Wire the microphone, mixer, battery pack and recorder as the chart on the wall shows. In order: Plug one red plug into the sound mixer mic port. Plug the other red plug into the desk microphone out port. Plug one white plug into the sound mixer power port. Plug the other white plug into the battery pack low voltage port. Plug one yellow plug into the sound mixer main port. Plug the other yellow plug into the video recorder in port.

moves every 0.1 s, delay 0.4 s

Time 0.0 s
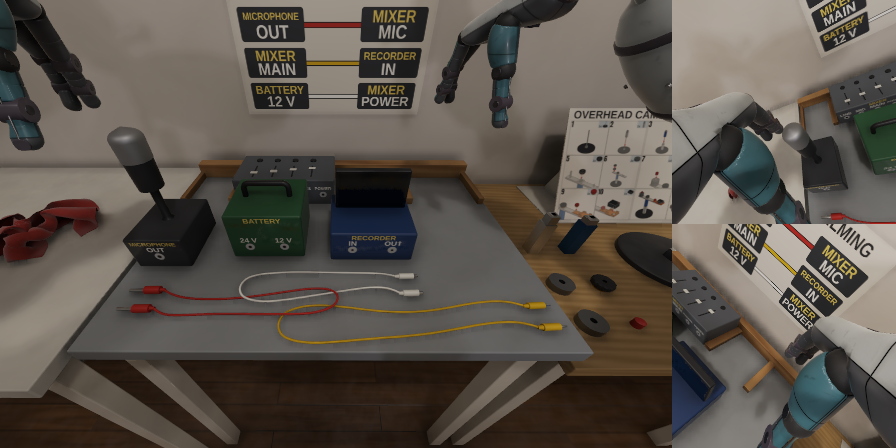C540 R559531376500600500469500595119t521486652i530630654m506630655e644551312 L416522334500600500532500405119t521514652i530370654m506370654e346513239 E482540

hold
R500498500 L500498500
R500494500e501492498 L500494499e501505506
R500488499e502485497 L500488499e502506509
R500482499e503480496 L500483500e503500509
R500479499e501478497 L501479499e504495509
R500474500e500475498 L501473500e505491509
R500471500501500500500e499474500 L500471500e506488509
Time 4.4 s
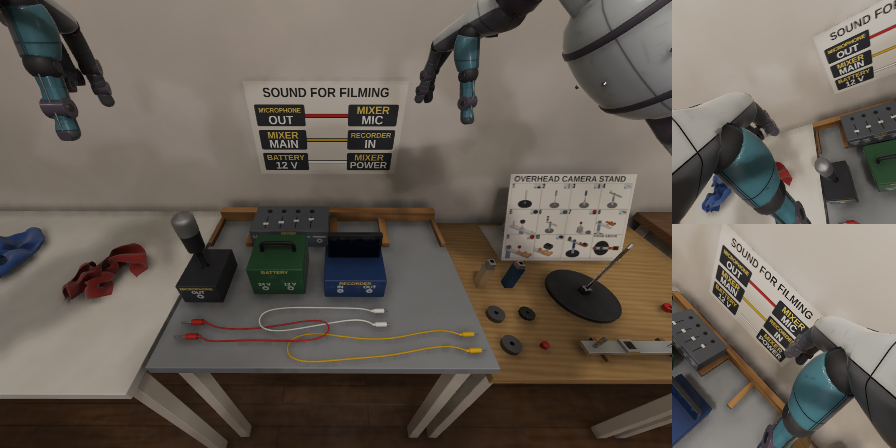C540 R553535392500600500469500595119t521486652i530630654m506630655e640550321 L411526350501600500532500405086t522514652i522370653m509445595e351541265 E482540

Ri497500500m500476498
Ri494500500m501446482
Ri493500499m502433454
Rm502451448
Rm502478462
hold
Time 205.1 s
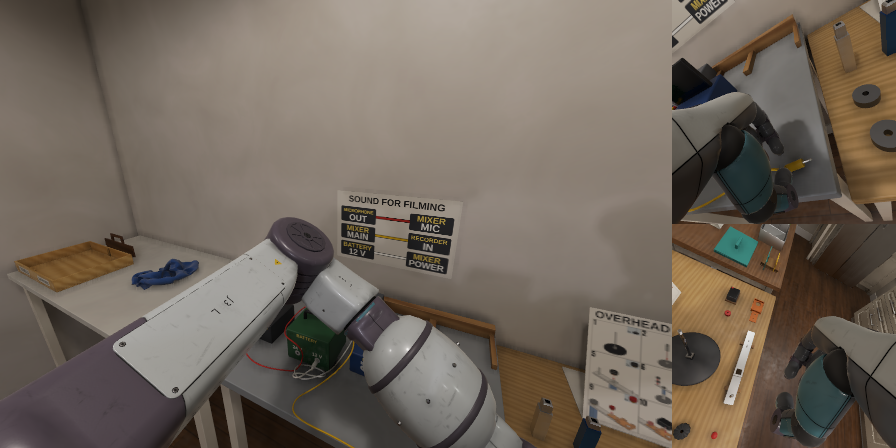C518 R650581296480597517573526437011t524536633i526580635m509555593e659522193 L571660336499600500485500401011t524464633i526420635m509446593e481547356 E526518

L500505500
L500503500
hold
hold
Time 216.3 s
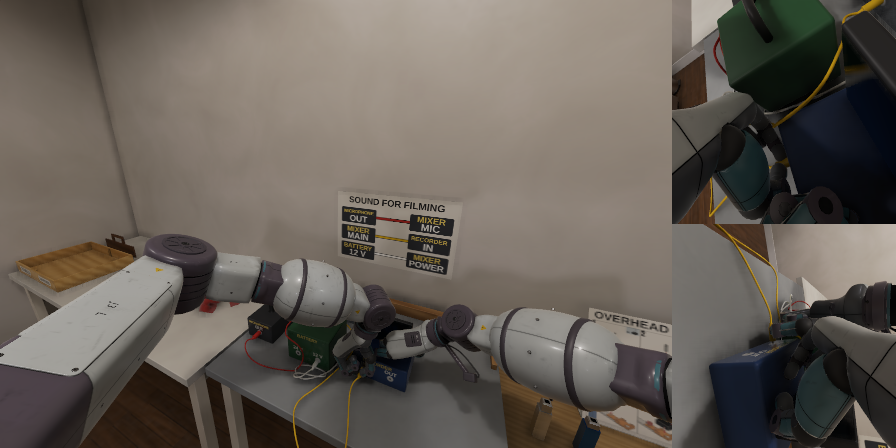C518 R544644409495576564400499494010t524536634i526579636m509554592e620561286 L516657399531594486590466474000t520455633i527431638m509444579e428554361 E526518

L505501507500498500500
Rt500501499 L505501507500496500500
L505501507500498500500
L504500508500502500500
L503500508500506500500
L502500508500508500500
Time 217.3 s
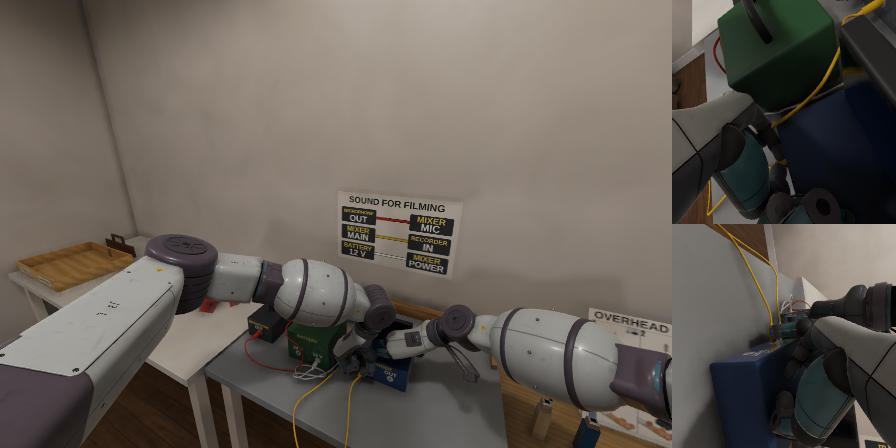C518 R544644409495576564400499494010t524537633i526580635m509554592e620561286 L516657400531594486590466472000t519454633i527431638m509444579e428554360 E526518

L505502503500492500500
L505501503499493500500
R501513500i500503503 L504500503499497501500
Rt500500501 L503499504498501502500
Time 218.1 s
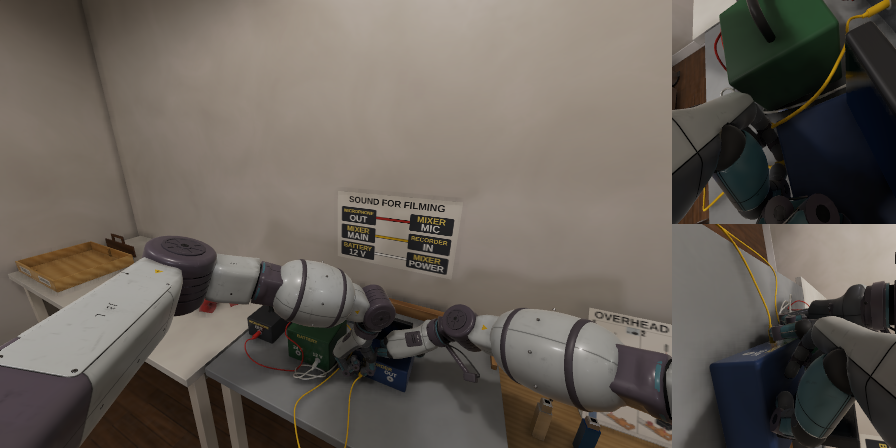C518 R545644409495577564400498494010t524537633i526581635m509554592e620562285 L517657400534594489591465477000t519454633i527431638m509444579e428554360 E526518

Rt500499500
Ri500503503
hold
L502501502
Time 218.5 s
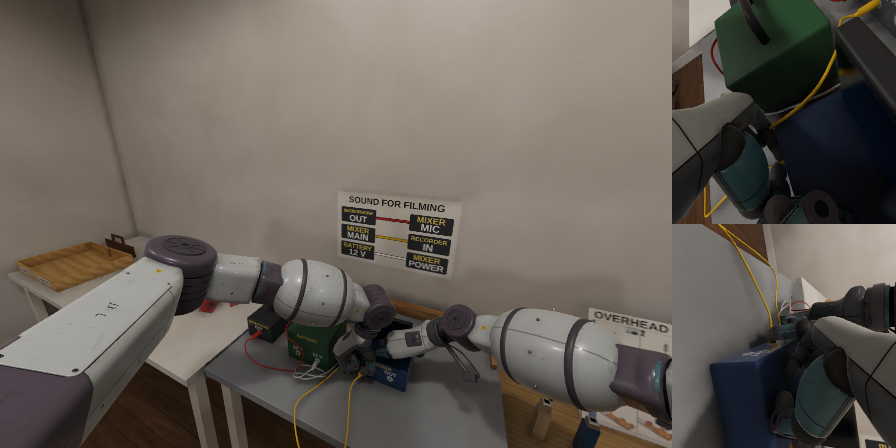C518 R544644409495577564400498494010t524537633i526580636m509554592e620562286 L517657400532594487590466473000t519454633i527431638m509444579e428554360 E526518

L501501500
L500501499499501501500
L499501498
L499501498
L500501498499501500500
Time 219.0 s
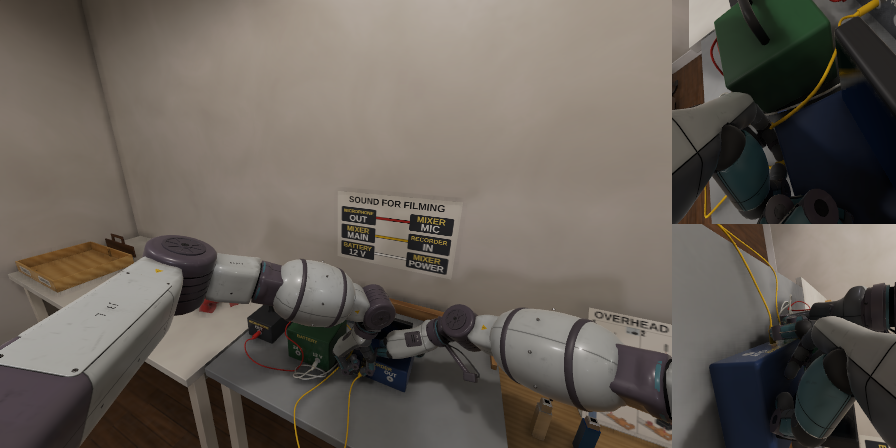C518 R544644409495577564400498494010t524536633i526580635m509554592e620562285 L516657400532594487590466473000t520455633i527431638m509444579e428554360 E526518

Rt500501500
hold
hold
Ri500503503
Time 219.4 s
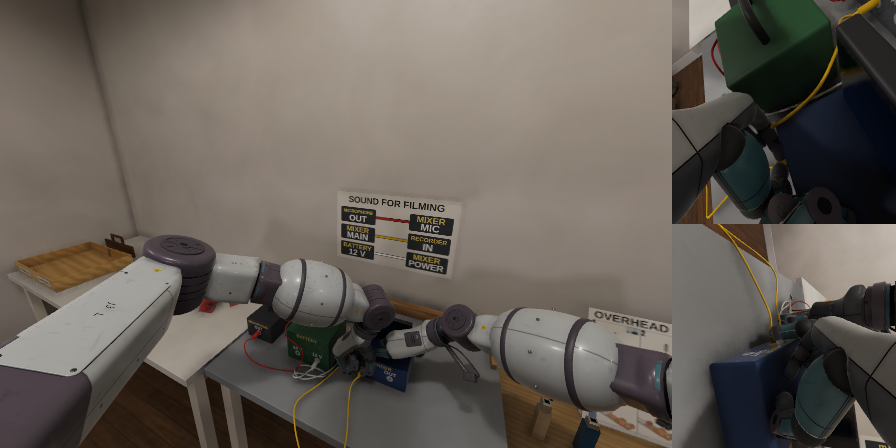C518 R544644408495577564400498494010t524536633i526580635m509554592e619561285 L516657399532594486590466472000t521455634i527431638m509444579e427554360 E526518

R502512500 L500501500t505481490i504519487m500500501
R502508500 Lt504492495i502507493m500501506
R502505500t501500500 L500500501t503504498i499493497m500502510
R502502500 Lt502508500i498488498m500500508
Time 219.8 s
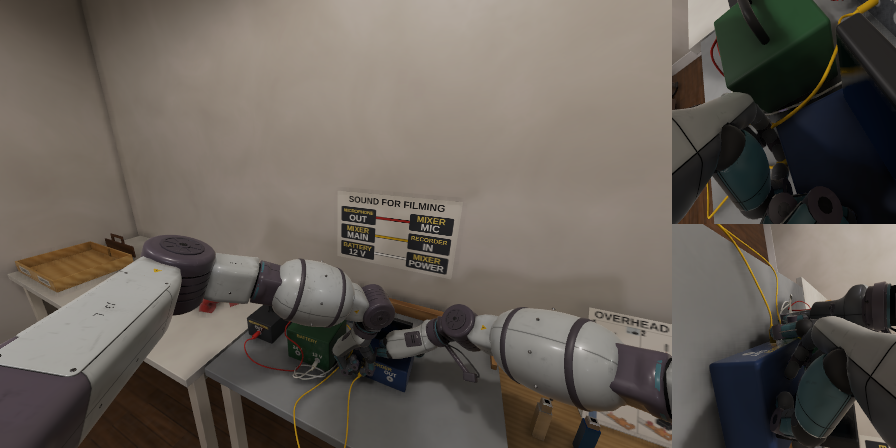C518 R544644408495577564400498494009t524537633i526580635m509554592e619561285 L516657399532594486590466472000t522455634i527432638m509444579e427554360 E526518

R501500500t500499500 Lt502509501i498488499m500499508
Lt502509501m500500505
Ri500501500 Lt502507501
Ri500500499
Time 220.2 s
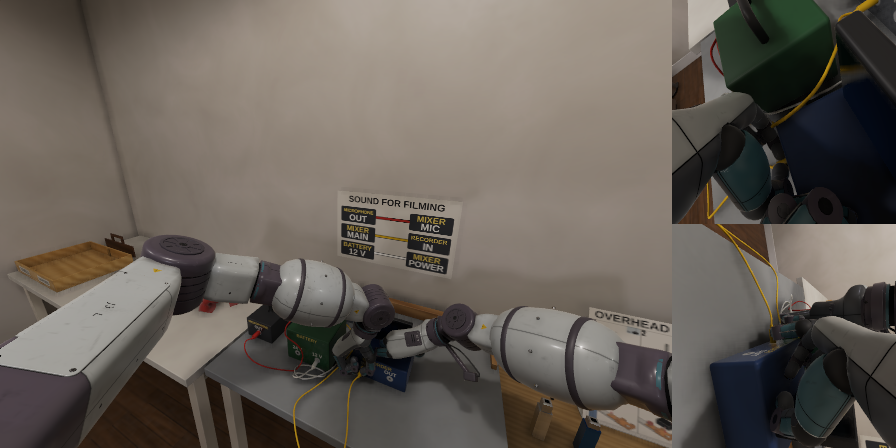C518 R544643408495577564400499494010t525537633i526581636m509554592e620560285 L516657399531594485590466472001t523457632i527426635m509446587e427554360 E526518

Lt501503500
R500496499i500500499 L501495500
R500486499i500500499 L501484500t500501500i500501500
R504476494500497498500 L500472496501500503500t500500499e501482501
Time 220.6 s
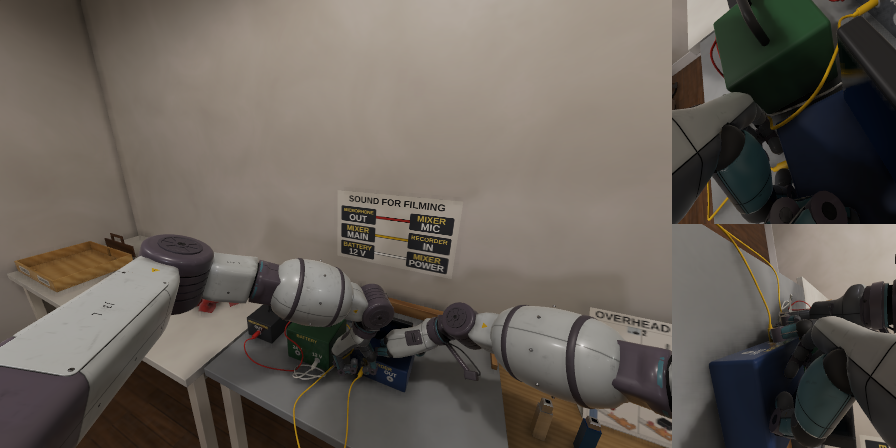C518 R545643408495577564400499494011t524536633i526581637m509554592e620560285 L515657399532594486589465472013t525466634i526419635m509446592e426554359 E526518

R512472484498493496500 L498463489502500506500i500502500e502475501
R521473474497488495500 L491458484503500508500t500499500i500501500
R528477468496485494500i500499499 L480455485503500508500t500498500
R531484464496483493500 L469457489t500498501
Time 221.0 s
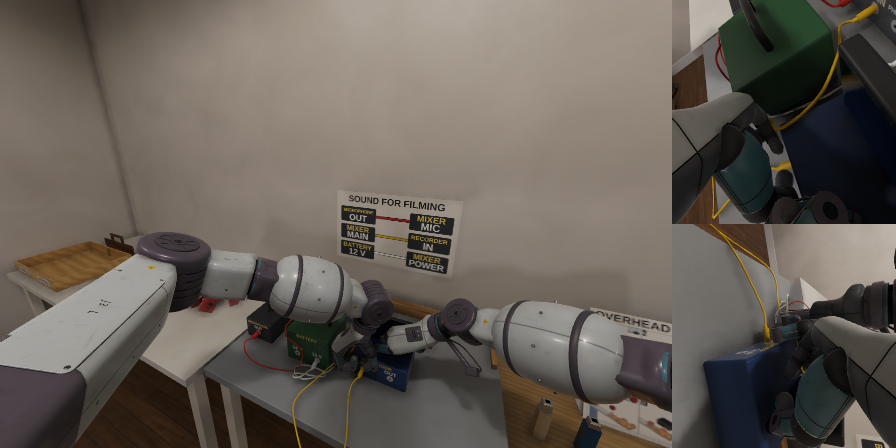C518 R545638407495577564400500493011t524536633i526580636m509554592e621556284 L515651398531594486590466471013t524466633i526419635m509446592e425550359 E526518

R530486464496482493500 L464458493500500503500
R529486465496482493500 L461459496
R529487465496482493500 L462458497499499501500e463480486
R530487465496482492500 L462458497499499500500
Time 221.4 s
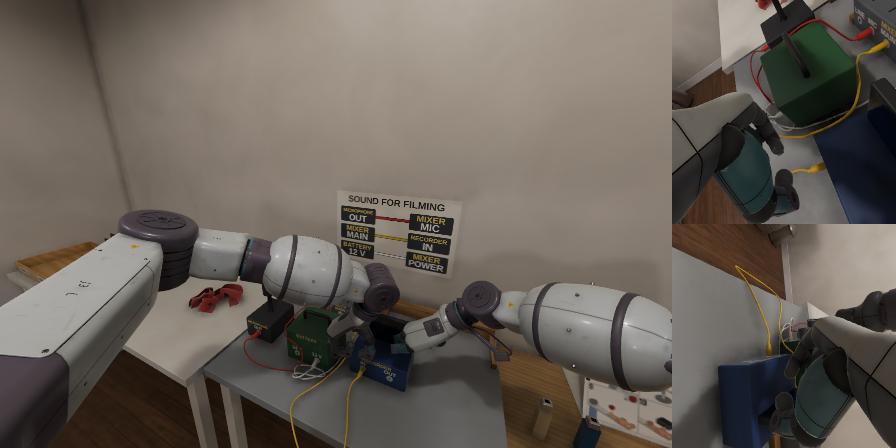C518 R554628394489580559404507473011t524536633i526580635m509554592e628548277 L507632393523597491592476470011t524465633i526420635m509446592e418539358 E526518

R530487465496482493500e510482486 L462458497499499500500
R529486465496481493500 L462458497500498500500
R528485467496481493500 L462459497500498499500
R528486467496482493500 L462460497500497499500
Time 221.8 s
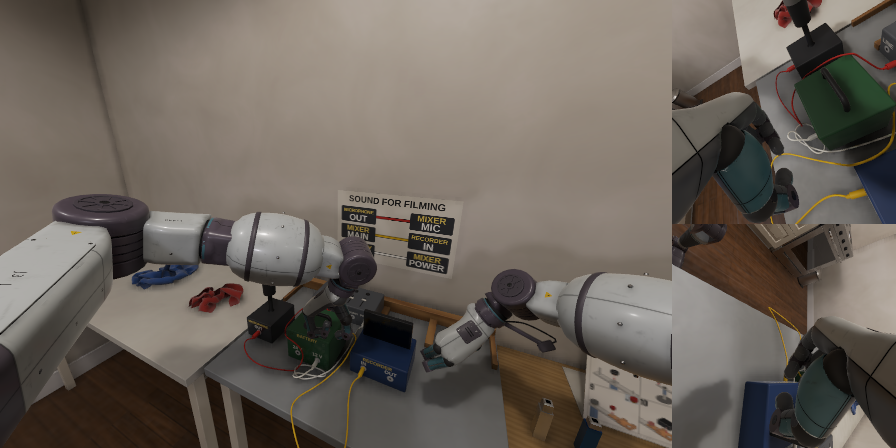C518 R567622379484584552415515449010t524536633i526580635m509554592e636543269 L492615391522597491593476471011t525464633i526420635m509446592e402532351 E526518

R528486467497482493500 L463460496500496500500
R528485467497481493500 L468463496500495500500e474492482
R528485467497481493500e503488494 L473468495500495500500e479492484
R528485468497482493500e507484485 L478474497500496500500
